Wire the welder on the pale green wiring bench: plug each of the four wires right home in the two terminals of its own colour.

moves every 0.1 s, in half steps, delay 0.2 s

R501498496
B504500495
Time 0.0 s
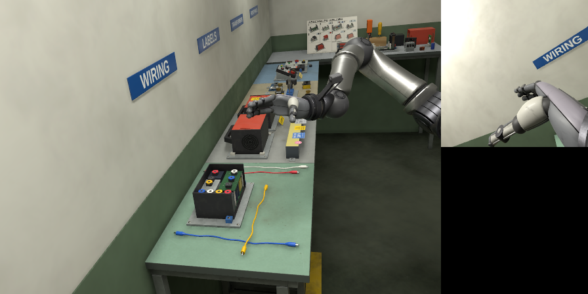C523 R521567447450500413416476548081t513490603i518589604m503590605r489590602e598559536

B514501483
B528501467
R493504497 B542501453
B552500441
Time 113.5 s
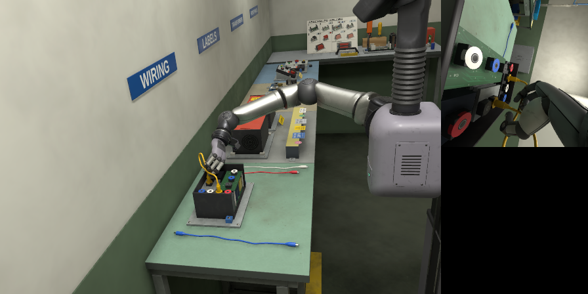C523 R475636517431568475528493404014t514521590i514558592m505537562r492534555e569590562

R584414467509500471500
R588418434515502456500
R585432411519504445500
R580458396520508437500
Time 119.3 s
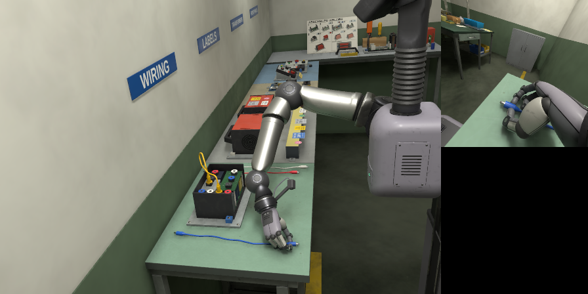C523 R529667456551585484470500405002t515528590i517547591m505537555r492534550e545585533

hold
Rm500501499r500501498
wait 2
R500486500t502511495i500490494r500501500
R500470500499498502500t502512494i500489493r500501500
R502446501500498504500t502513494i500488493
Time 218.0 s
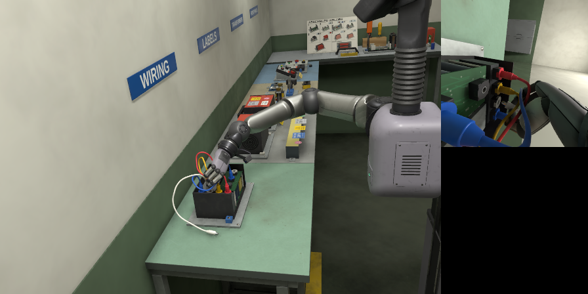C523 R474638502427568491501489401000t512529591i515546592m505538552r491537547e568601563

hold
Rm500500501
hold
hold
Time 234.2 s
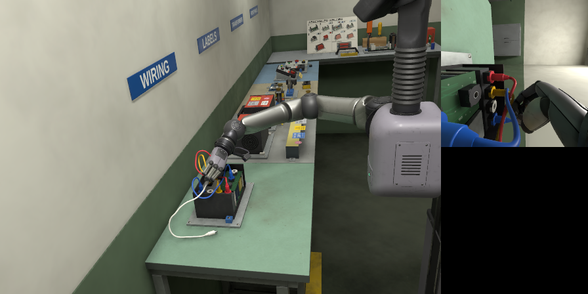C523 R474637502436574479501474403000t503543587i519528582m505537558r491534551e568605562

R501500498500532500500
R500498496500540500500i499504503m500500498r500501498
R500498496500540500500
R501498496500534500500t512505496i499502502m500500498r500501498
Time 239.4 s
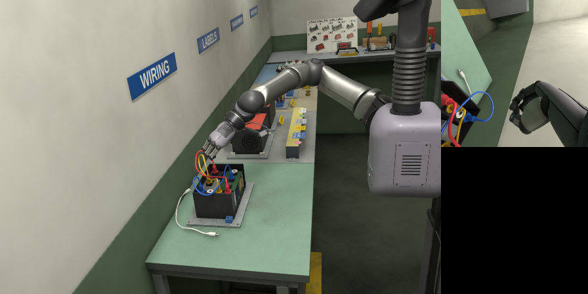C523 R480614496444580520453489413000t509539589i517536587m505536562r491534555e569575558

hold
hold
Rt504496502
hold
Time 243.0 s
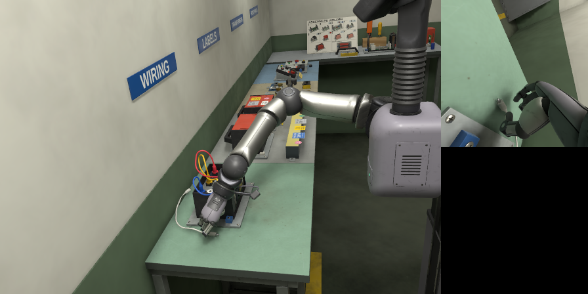C523 R474662476468590529450510414014t514521591i515558592m505536562r491534555e545590534

hold
R501504498
R503510499
R503514499502500501500
R503516499
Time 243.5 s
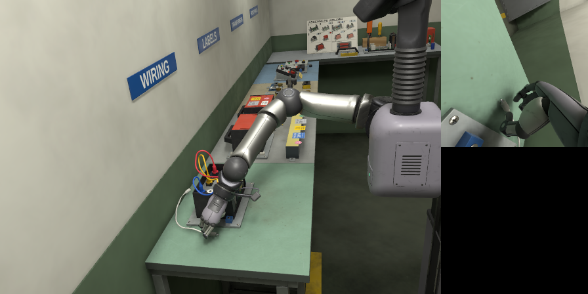C523 R474663476468590529450510414014t514521591i515558592m505536562r491534555e545591534

R503514499
R503510499
R503506499
hold
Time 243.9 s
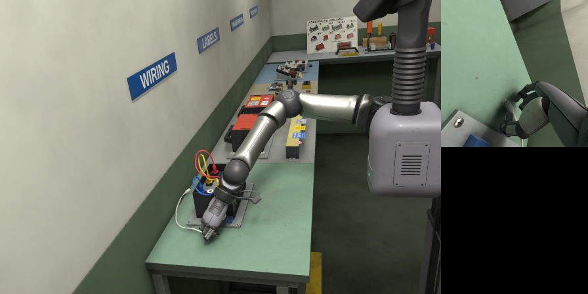C523 R475665476468590530450511414014t514521591i515558592m505536562r491534555e544592533

hold
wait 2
R501500498t500503500i500495500
R501502498t500504500
R501502498499500502500i500495500
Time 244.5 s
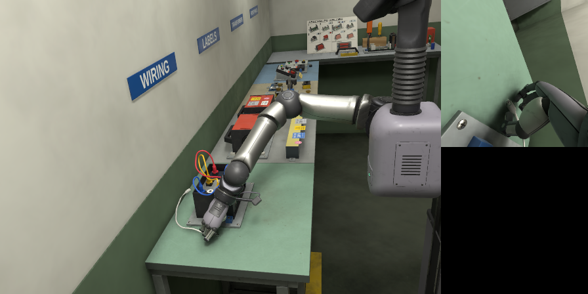C523 R475666476468590530450511414013t514521591i514557592m505536562r491534555e544592533

Rt501503500i501495500
Ri501495500
R502502501500502500500t500502500i500495500
Rt500503500i501495500
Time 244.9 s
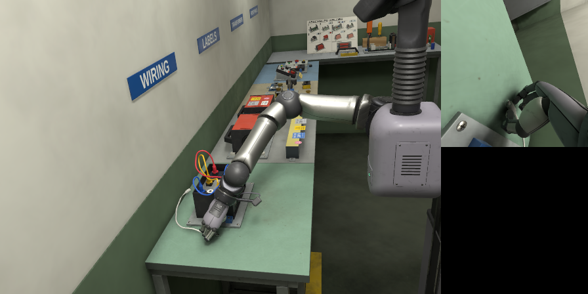C523 R475666476467590529450510414007t514525591i515552592m505536562r491534555e544592533

Rt500503500i501495500
Rt500499500i500499500
Rt501505497i501495497m500500499r500500499
Rt501511494i502489493m500500497r500500498
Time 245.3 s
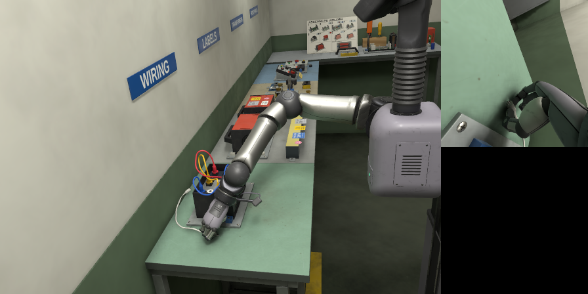C523 R475666476468590529449510414003t515526591i516548592m505536562r491534555e544592534

Rt502515491i503486490
Rm500500497r500500498
Rt501515492i503485490m500500497r500500498
Ri503485491r500500498
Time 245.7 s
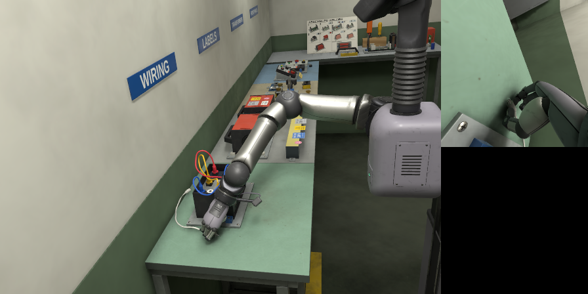C523 R475666476468590529449510414002t515528590i516547591m505536559r491534553e544592534

R500500500t501514493m500500497r500500498
Rr500500498
hold
Rm500500498r500501498
R501498496
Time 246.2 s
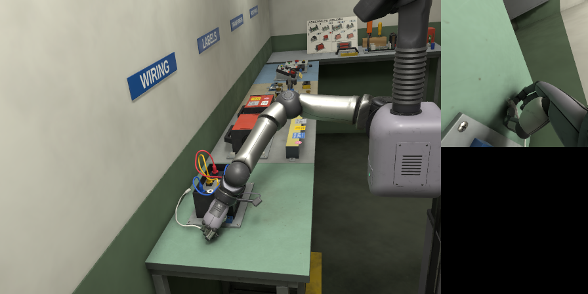C523 R475666476468590529449510414001t515528589i516547591m505536555r491534550e544592534

R507496488500498500500e501504503
R518492477i503485490m500501499r500501498
R531490465497498501500t501510496i502489493m500501499
R548488454497496501500t500505498i501493496
R567490449497494501500m500501499r500501499
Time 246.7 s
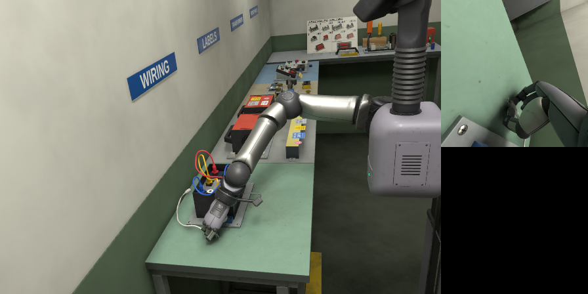C523 R476666474468590529450510414001t515528589i516547592m506537553r491535548e544592534

R586494446497492501500t501506498e505500510
R598498448497492501500
R607498452495490502500
R612500460495490502500t501507497i502492495
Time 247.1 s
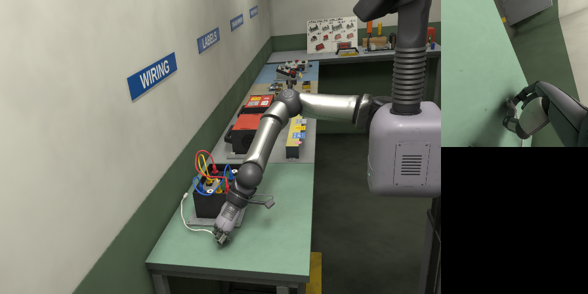C523 R487665466466590527453508412003t515528590i515547592m505538552r491536547e545592535

R614500468495490502500t501506498i502493496
R610500472497490503500
R599502477497492501500t501507497i501492495
R585504482497492501500t501509497i500490494e506522513
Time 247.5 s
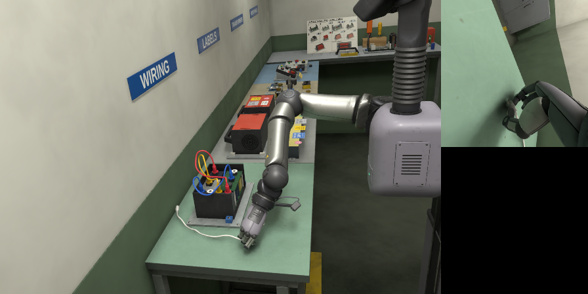C523 R503665460464590523457506410003t515528590i517547592m505538552r491536547e546593537

R565506487498494499500t501510496i500489493
R547506490498494499500t501506498i498493495
R528506494i497493495
hold
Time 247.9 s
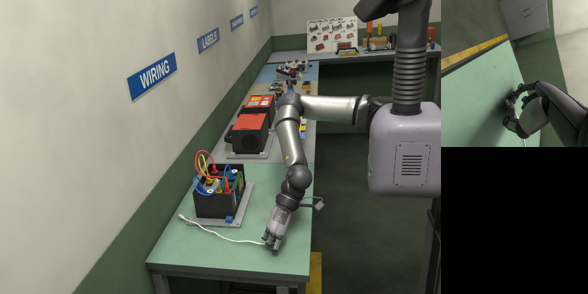C523 R518666457462591519461504408002t514528590i520546592m505538552r491536547e547596540

R507502498i501493495
hold
Rt501507497i501492495
Rt502509496i502491494
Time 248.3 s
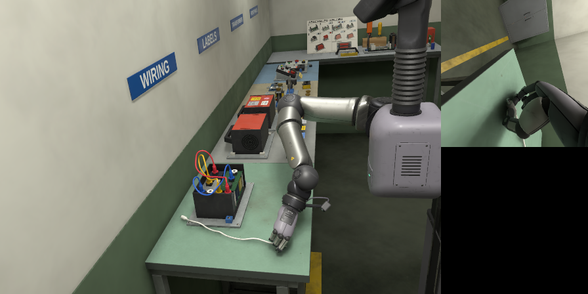C523 R521666456462591519463503407003t515527590i515547592m505538552r491536547e547597540

Rt501507497i501492495
Rt500502499i500497498
Rt500499500i500501500
Rt500498500i500502500
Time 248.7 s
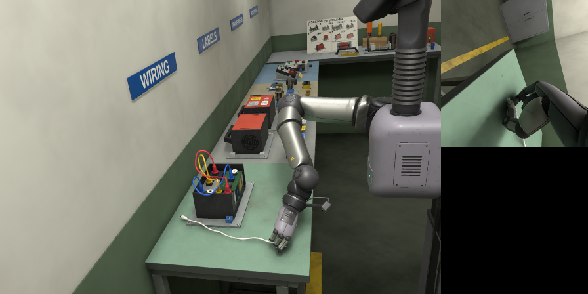C523 R521666457462591519463504407003t515527590i515547591m505538552r491536547e547597540

Rt500497500i500504500
R499500497498500495500t500496500i500504500
R499498497493500484500t499492501i498510500m500499504r500499504
R498498499489500474500t499496500i498509500m500499505
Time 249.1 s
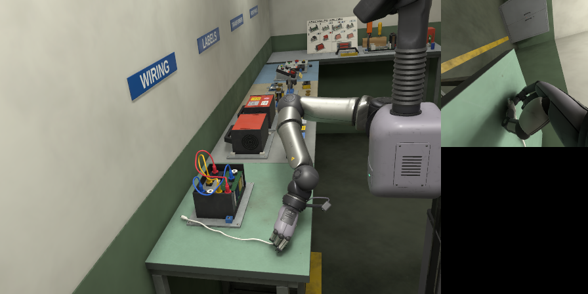C523 R521666456462591519463504407007t515525590i515550592m505538552r491536547e547597540

R498496499484500464500i498508500r500500505
R498496499481502456500i500503500m500500505r500499505
R497494501477502448500m500500505
R496496500474502445500i500499500r500499503e506484507
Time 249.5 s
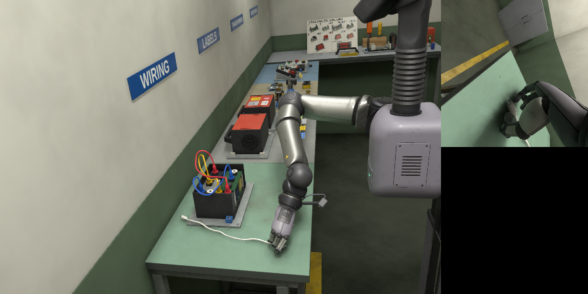C523 R521667456477596513463504407016t514520590i514559592m505537557r491535551e548594541

R494496500473502442500m500500503r500499502
R494496500471502441500
R494498498471500441500
R498500499473500444500e506588511
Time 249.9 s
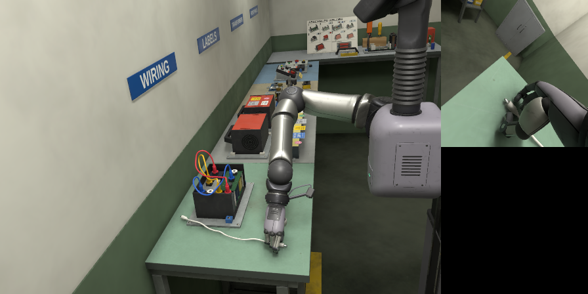C523 R521666456507600500463503407016t514520590i514559592m505537562r492534555e549594543

R498500499476498447500
R500502500479498455500
R500500500484498464500
R501500498490500477500
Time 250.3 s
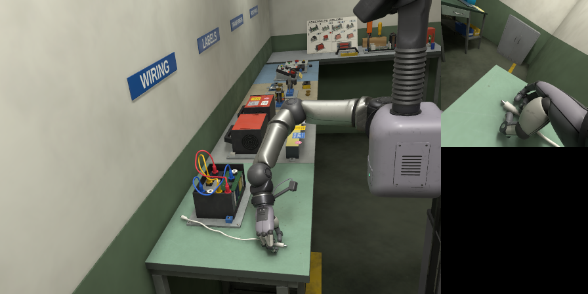C523 R521666456537592486464501407016t514520590i514559592m505537562r492533555e550606544

hold
hold
hold
hold
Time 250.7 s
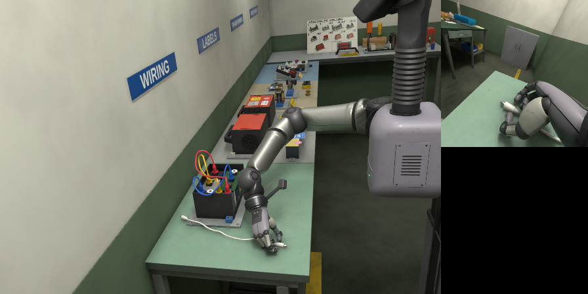C523 R522666456549585481464500407016t514520590i514559592m505537562r492533555e550610543

R503502499500504500500
R503502499500506500500
R503504499500506500500
R503504499
hold
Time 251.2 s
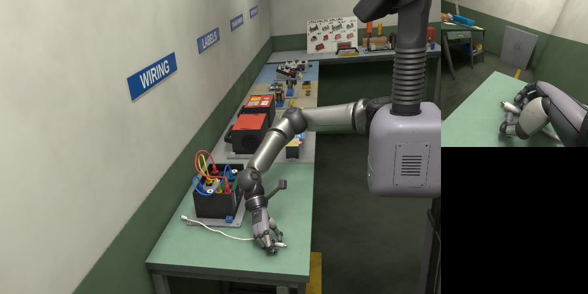C523 R522666456549585480462500407016t514520590i514559592m505537562r492533555e551610544

hold
hold
hold
Rt501504500i501496500
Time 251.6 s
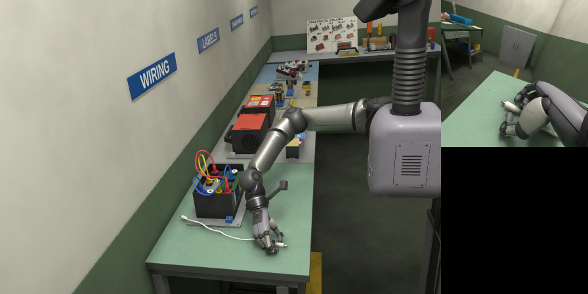C523 R522667456549585479461500408016t514520590i514559591m505537562r492533555e551610544

Ri501495500
Rt501504500
R501500498t500503500i500495500
Ri500495500
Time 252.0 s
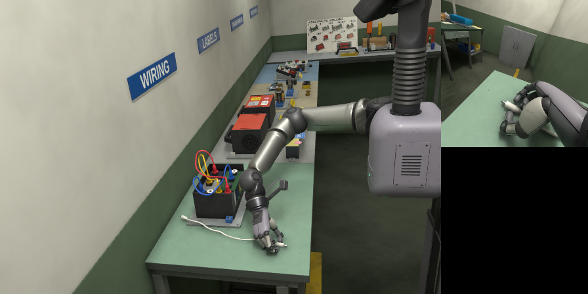C523 R522667456549585480461500408011t515523590i515555591m505537562r492533555e551610544

Ri500495500
Rt500502500i501495500
Rt500503500i501495500
Rt500503500i501495500
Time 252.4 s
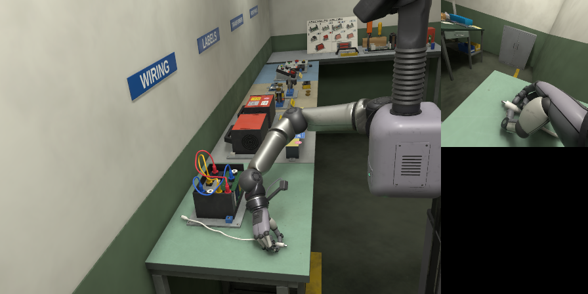C523 R522667456549585480461500408006t515525590i515550591m506537562r492533555e551610544

Rt500502499i500497499
Rt501509496i502491495m500500498r500500498
Rt502516492i503486490m500500497
Rr500500497
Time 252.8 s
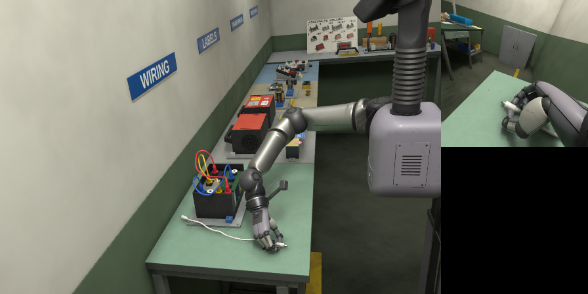C523 R522667456549585480461500408003t515526590i516547592m506537562r492533555e551610544

Rt501510496i500491495m500500497
Rt501507497i501493496m500500497r500500498
R501500498r500500498
Rm500500497r500500498
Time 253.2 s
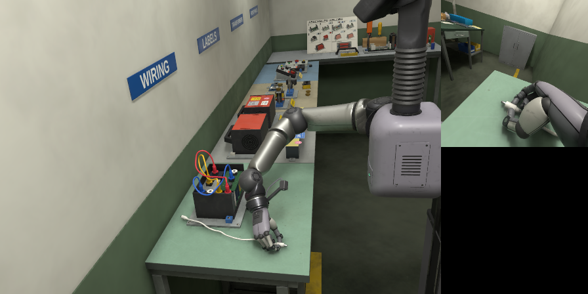C523 R522667456549585480461500408002t515528590i516546592m506537559r492534552e551610544

Rr500500498
hold
Rm500500498r500501498
hold
hold
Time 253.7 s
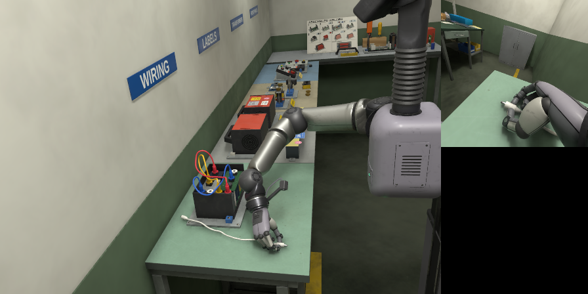C523 R522667456549585480461500408002t515527590i516546592m506537554r492534549e551610544

R501490498t501511495i501490494m500501499r500501499
R501476498t501513494i501488493m500501499r500501499
R501454496i501488493
R501434496499500502500r500501499
R499412491502498505500e500454506
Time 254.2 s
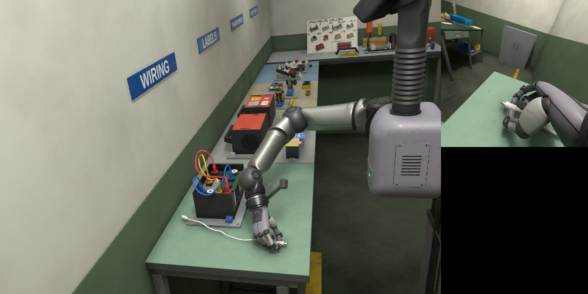C523 R522664456549585480461500408002t514527590i517546592m506538553r491535548e551608544

R500394485503494510500t503513493e497442503
R498378478506492513500e493434491
R497370475506488517500
R494366478508486523500
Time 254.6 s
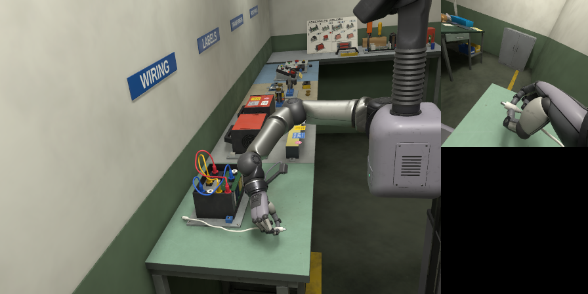C523 R521648454545587482463500407002t514528590i517546592m506538553r491536547e550600545

R493364484509482527500
R490364494511478532500e503422482
R489362500509474536500e504430480
R487362506509472538500e507434481
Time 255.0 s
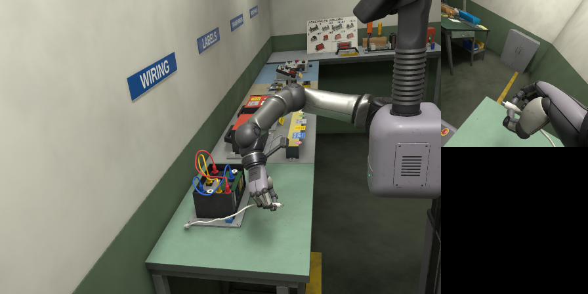C523 R520627452534594490472500404002t514528590i517546592m506538553r491536547e550586542

R486366507508472540500e510436480
R482376508506472545500e513442484
R479396509506470550500e513452488
R475434509504472555500e514470501
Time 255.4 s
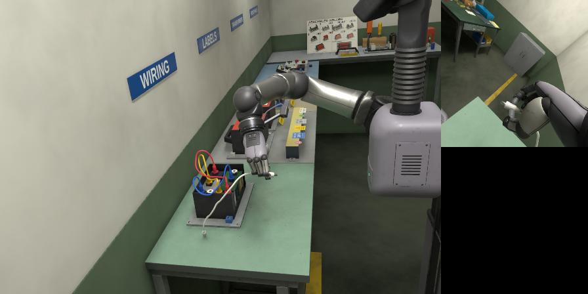C523 R516605454513599498487499401002t514528590i517546592m506538553r491536547e551576539

R472474511503474559500e515490517
R467514517499474562500e517514534
R462542526498474564500e518532548
R454568540495476562500e523554563
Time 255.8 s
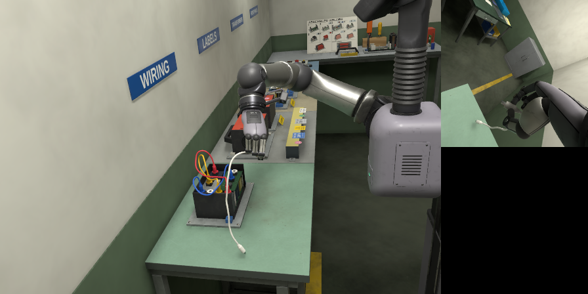C523 R511598456481598499503499400002t514528590i517546592m506538553r491536547e554573540

R449584553494478560500e527570569
R443586568493482555500
R438576581492486553500
R433560594492494548500
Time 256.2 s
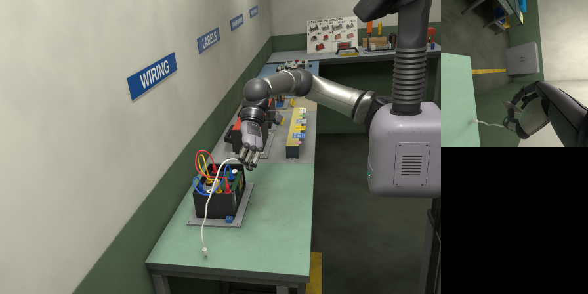C523 R501610463450586491516499401002t514528590i517546592m506538553r491536547e557583551

R430544601493500545500
R428534605495506541500
R428526607495512541500e545554539
R428522607495520541500
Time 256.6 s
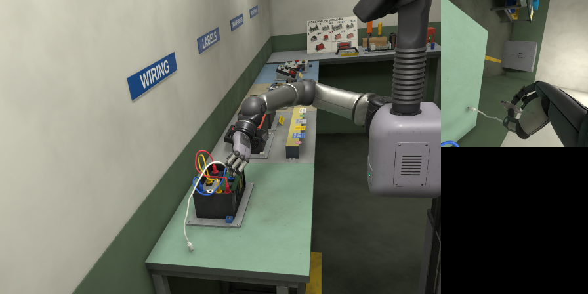C523 R489618479429570486518500402002t514528590i517546592m506538553r491536547e565593560

R431522604496528542500
R444542588498530538500
R459562566500528532500
R476574538499520523500e518534509
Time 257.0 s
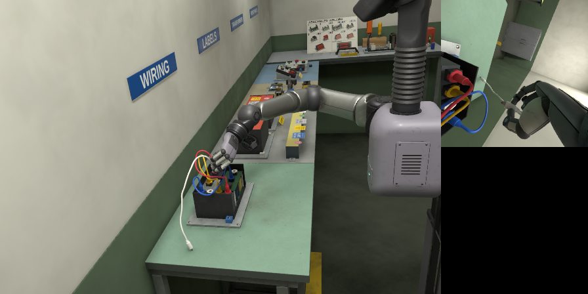C523 R477622497414552495505500400002t514528590i517546592m506538553r491536547e572600565

R489572517500512515500e511538504
R499558504
R500542500
R501524498
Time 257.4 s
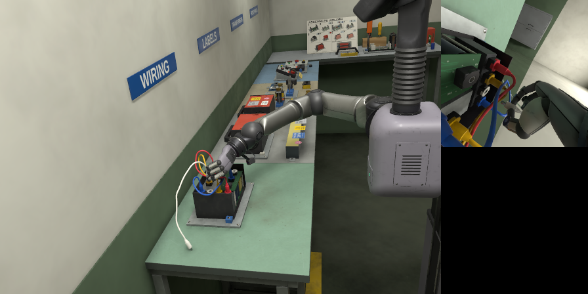C523 R474633502409542503497500400002t514528590i517546592m506538553r491536547e574605566

hold
hold
hold
hold
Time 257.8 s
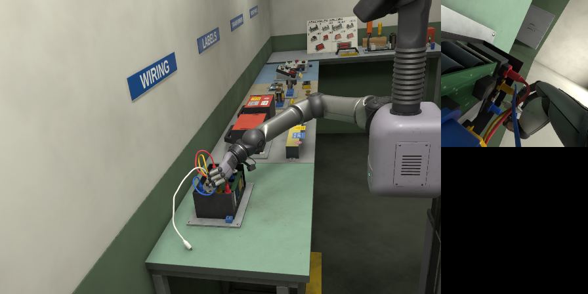C523 R474636502409542503496500400002t514528590i517546592m506538553r491536547e574607566

hold
hold
hold
hold
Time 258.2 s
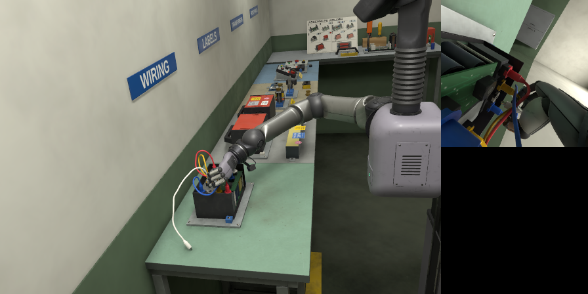C523 R474636502409542503496500400002t514528590i517546592m506538553r491536547e574607566

hold
Rt503513493
hold
hold
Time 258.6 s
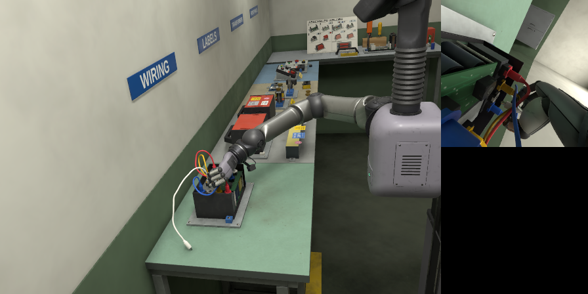C523 R474636502409542503496500400002t514528590i517546592m506538553r491536547e574607566

R501502498496500499500
R501504498493500497500
R501508498491502496500
R501508498491502496500
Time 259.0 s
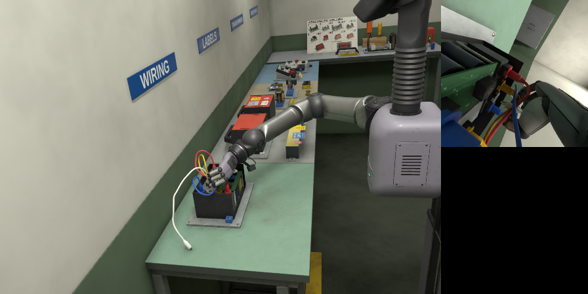C523 R474637502410543503496498400002t515528590i517546592m506538553r491536547e574607566

R501506498493500497500
hold
hold
hold
